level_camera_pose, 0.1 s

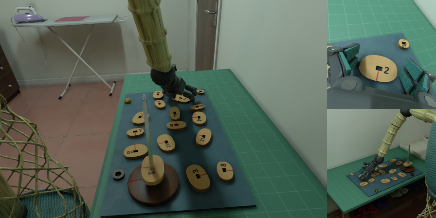R 59 464 842, 33 71 63, 88 1 -47, 104. Camera 498, -3 54 84, 100 5 0
R515616460533571563588501453104

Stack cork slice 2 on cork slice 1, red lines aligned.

R515616460533571563588501453084
